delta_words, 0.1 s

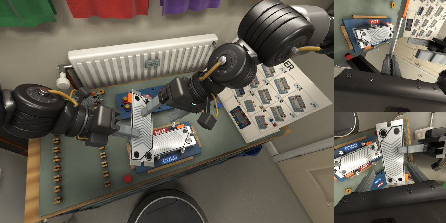R 25 375 194, -59 80 -11, -78 -60 -17, 88. L -43 402 148, 76 64 7, 64 -77 4, 3. Base. Camera 638, 10 87 48, 99 -12 0

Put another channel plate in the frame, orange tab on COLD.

R left 11 down 9 near 1 tipnear 1 cw 3 tipleft 1 L right 12 up 3 near 2 tipnear 1 ccw 4 tipright 2 close 3 B500500500
